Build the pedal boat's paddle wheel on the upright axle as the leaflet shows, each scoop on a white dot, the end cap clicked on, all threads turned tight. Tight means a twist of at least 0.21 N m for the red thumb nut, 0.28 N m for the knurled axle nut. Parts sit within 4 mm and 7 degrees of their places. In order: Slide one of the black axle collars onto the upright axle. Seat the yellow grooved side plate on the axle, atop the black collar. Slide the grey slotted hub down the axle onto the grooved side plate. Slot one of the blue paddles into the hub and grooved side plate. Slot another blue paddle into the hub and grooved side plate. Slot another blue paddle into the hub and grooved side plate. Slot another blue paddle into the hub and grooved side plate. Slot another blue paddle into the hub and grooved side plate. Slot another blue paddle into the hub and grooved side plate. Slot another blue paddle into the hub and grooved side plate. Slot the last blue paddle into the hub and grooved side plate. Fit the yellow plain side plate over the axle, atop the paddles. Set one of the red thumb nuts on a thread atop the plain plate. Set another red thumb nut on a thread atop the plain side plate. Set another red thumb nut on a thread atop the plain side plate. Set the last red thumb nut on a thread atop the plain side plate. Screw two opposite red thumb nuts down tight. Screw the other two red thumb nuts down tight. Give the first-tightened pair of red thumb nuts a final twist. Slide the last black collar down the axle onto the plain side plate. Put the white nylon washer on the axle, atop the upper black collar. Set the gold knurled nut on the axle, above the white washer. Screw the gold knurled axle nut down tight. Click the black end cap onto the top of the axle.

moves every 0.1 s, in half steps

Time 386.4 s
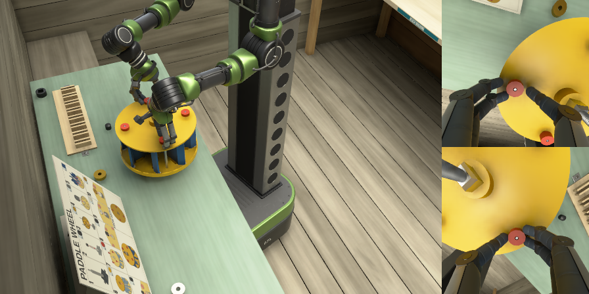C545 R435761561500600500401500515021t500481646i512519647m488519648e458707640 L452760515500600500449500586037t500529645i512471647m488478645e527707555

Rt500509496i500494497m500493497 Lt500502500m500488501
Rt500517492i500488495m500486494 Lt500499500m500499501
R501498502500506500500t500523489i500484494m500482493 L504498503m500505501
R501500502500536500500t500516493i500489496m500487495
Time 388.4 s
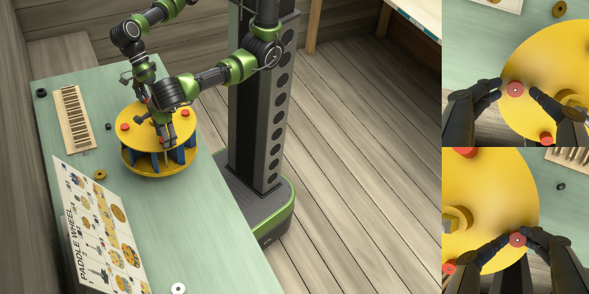C545 R435761561500600500433500574017t500483644i512514645m488520646e464707650 L452760515500600500449500586044t500531645i512470646m488470647e527707555

R503500507500606500500
R506498508500608500500i500494498m500477491
R508498507497580499500
Rt500519492i500499500m500474490
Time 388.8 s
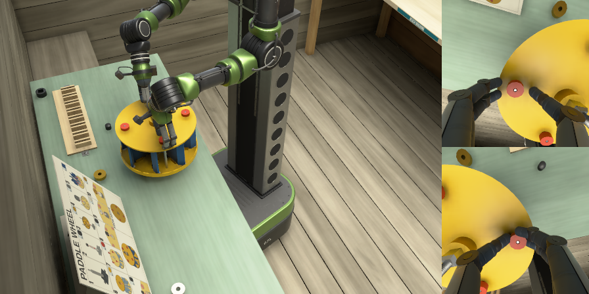C545 R433761561500600500482500598013t500484644i512507643m488522647e466706657 L452760515500600500449500586044t500531645i512470646m488470647e528707555

R511498506t500519491i500494497m500478492 L504498503
R513498505500508500500
hold
Ri500497498m500477492
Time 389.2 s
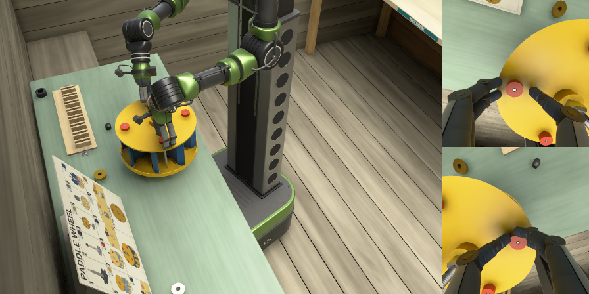C545 R433761561499600499489501599012t500485643i512506643m488522647e466706658 L452760515500600500449500586044t500531645i512470646m488470647e528707556

hold
Rt500510496i500499499m500488497
Rt500499500i500499500m500499500
Rt500498500i500501500m500501500
Rt500498500i500503500m500502500
Rt500497500i500504500m500503500
Rt500497500i500505500m500504500
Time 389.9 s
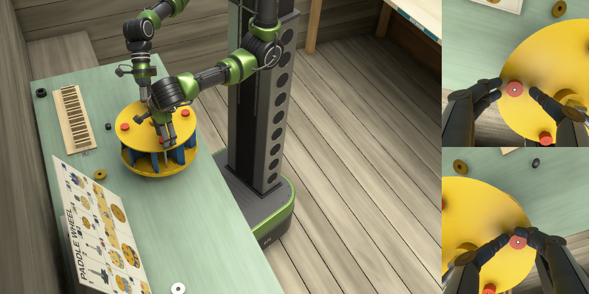C545 R433761561499600499490501599017t500481644i512507643m488525647e466706659 L452760515500600500449500586044t500531645i512470646m488470647e528707556

Ri500506500
Rt500499500m500503500
Ri500506501
Ri500506501m500502500
R514498507t500492501i500522503m500508500
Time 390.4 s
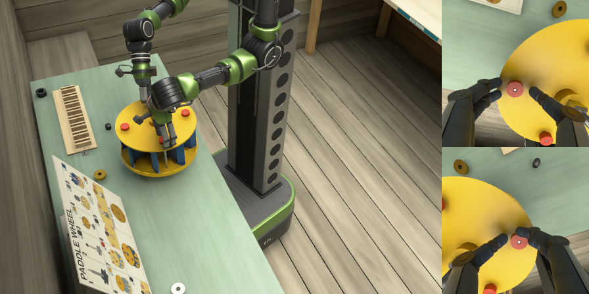C545 R433761560499600499490501599023t500479644i512509642m488528647e466706658 L452760515500600500449500586044t500531645i512470646m488470647e528707556

R513494509t500491501i500528503m500509499
R513492509t500492501i500531503m500506499
Ri500518502m500498500
Ri500500501m500495500
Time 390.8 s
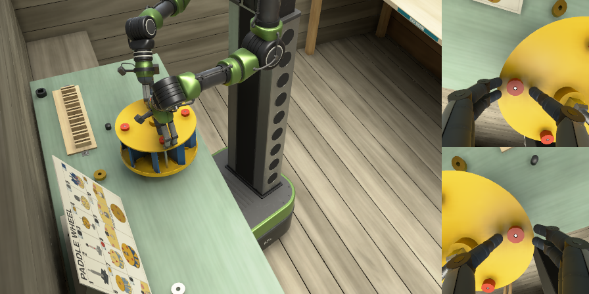C545 R435760562500600499490501600049t500470645i512539646m488534646e466706659 L453760515500600500449500586044t500531645i512470646m488470647e528707555

Rt500499501i500493501
Ri500492500
Rt500499500
Rt500504500i500497500m500496500
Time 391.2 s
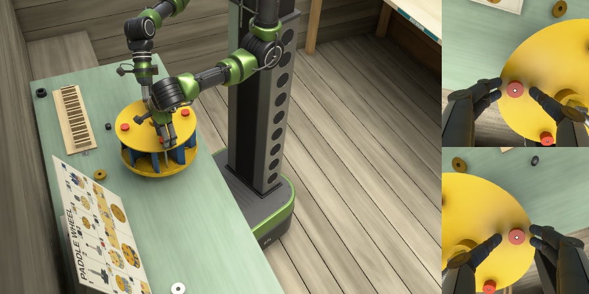C545 R435760561500600499490501600044t500469646i512531646m488531646e466706659 L452760515500600500449500586044t500531645i512470646m488470647e527707555

R501502502502500499500i500495500m500495500
R499504503t500504500
Rt500510500i500488500m500489500
R498502501t500505500i500489500m500489500
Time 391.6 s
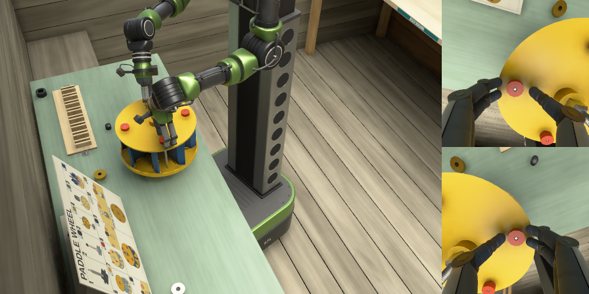C545 R434761561500600500490500600028t500477646i512523647m488522647e466706658 L452760515500600500449500586044t500531645i512470646m488470647e527707555

Rt500506500i500495500m500495500
R501500502t500504500i500496500m500499500
Rt500504499i500499499m500498499
Rt500506497i500496498m500495498
hold
Rt500506498i500496499m500494499
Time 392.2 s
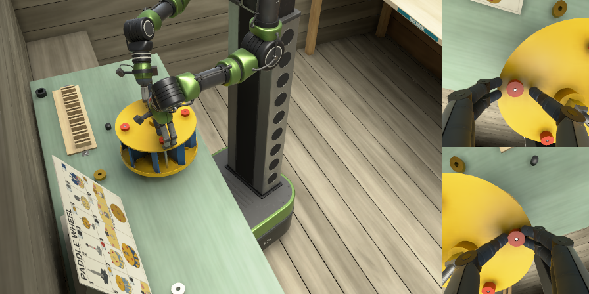C545 R434761561500600500490500600020t500481645i512517646m488519646e466706658 L452760515500600500449500586044t500531645i512470646m488470647e527707555

Rt500506498
R498498501
R496498500t500507498i500496499m500494498
R495498498
Rt500508498
hold
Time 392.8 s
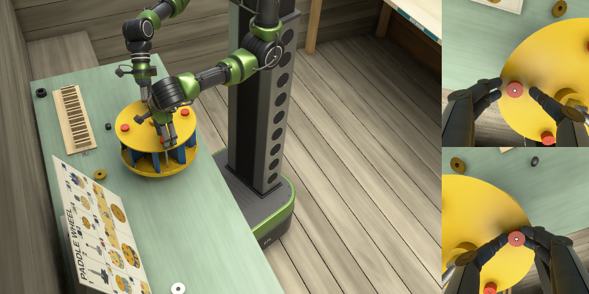C545 R434761561500600500490500600019t500481645i512517646m488519646e466706658 L452760515500600500449500586044t500531645i512470646m488470647e527707555

Rt500504499i500498500m500497499
Rt500499500i500499500m500499500
Rt500498500i500501500m500501500
Rt500497500i500503500m500502500
R501500502t500496500i500504500m500504500
Rm500503500
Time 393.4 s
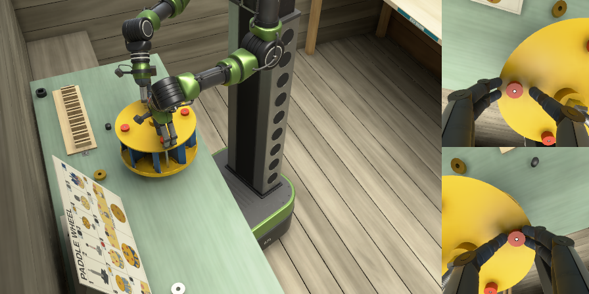C545 R433761561500600500490500600025t500478645i512520646m488521647e466706657 L452760515500600500449500586044t500531645i512470646m488470647e527707555

Rt500498500
Ri500502500
R501498502t500493500i500508500m500507500
R501494502
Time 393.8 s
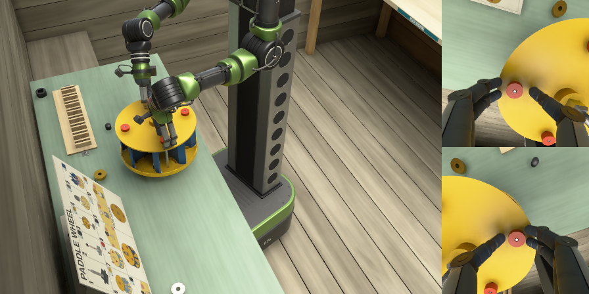C545 R433761561500600500490500600036t500473645i512525646m488526647e466706658 L452760515500600500449500586044t500531645i512470646m488470647e527707555

R501492502
Ri500503500
hold
hold
R488474508500504500500t500496500i500504500m500504500 L510480498502494499500
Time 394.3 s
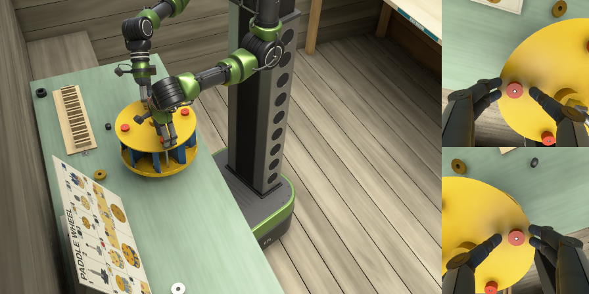C545 R433760561500600500490500600043t500469645i512530646m488530647e466706658 L452760515500600500449500586044t500531645i512470646m488470647e527707555

R470450516500510500500t500494500i500506500m500506500 L525460493501482497500
R436434532500520500500 L559442479505458496500
R407432546500530500500 L591438468506436493500
R386434558501538502500 L617440458509418491500
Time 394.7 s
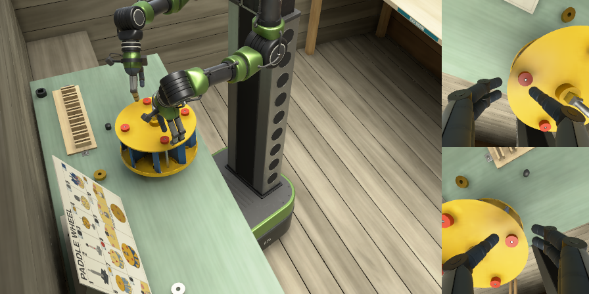C545 R425751565501600500500500600054t500464645i512535646m488535647e468706656 L460753512501600502434499575044t500531645i512470646m488470647e531708558

R377436562501540502500t500499500 L631444454511408490500
R373440564501542502500 L637446453514402491500
R371440565501542502500 L639448452514400491500
R370442566501542502500 L639448452514400493500
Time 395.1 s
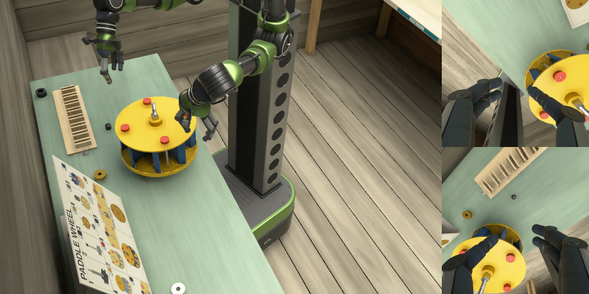C545 R404741575501600499523500597055t500463645i512535646m488536647e468707650 L482744504502599511405498530044t500531645i512470646m488470647e536707568

R370440566501542502500 L639448452515400495500
R370440566503542501500 L641448451515400499500
R370440566503542501500 L641448451515402499500
R370440566503542501500 L642448453514402502500
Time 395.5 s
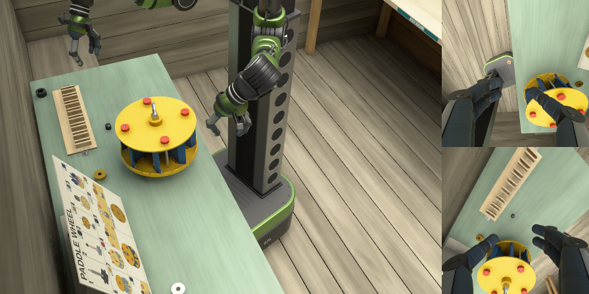C545 R382732585501600500545500589055t500463645i512535646m488536647e459708642 L504735496493598520404499473044t500531645i512470646m488470647e532706572

R371440565501542502500 L642448453513402505500
R380444561501540502500 L643448452511400506500
R396450556501536502500 L643448452512402507500
R428464540501524502500 L637450458511406508500
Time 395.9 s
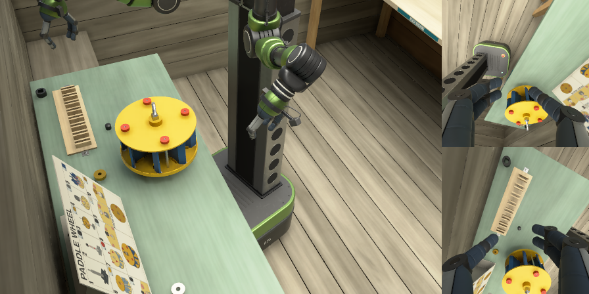C545 R362723595501600499564500576055t500463645i512535646m488536647e445706637 L527726489477596519433499426044t500531645i512470646m488470647e528707567

L623456464508418507500
L584470476504444505500
L547484487
L518494496500490500500
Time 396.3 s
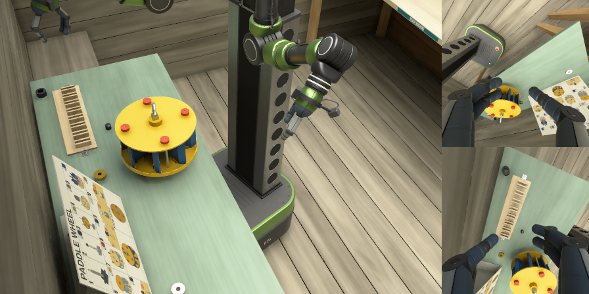C545 R357720598500600500568500573055t500463645i512535646m488536647e441705636 L542721484468594512464500407044t500531645i512470646m488470647e529707561

R500498500500500500500
hold
hold
R501500502
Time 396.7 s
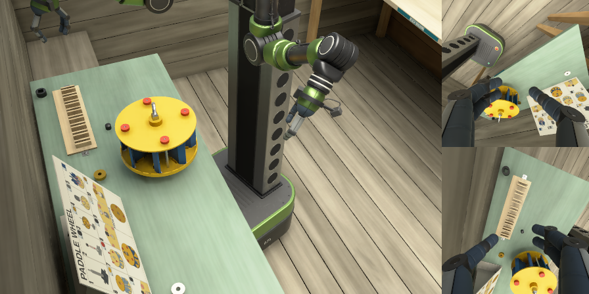C545 R357720598500600500568500573055t500463645i512535646m488536647e441705636 L543721484468594511466500406044t500531645i512470646m488470647e529707560

L503500501
L502500499
hold
hold
L501500502
